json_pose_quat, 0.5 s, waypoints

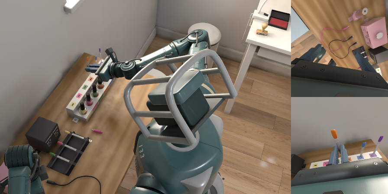R 518 -364 151, 93 -4 -36, -5 -100 0, 9. L 388 227 244, -1 -1 -100, 71 -70 0, 110. Base. Camera -20 518 1234, 19 -60 -78, -94 -35 5
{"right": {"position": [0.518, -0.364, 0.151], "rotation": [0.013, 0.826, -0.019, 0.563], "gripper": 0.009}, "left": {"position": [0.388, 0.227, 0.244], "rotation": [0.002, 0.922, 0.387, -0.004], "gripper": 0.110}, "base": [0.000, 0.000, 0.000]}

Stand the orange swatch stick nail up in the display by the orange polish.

{"right": {"position": [0.527, -0.384, 0.123], "rotation": [0.016, 0.817, -0.019, 0.576], "gripper": 0.006}, "left": {"position": [0.389, 0.227, 0.244]}}
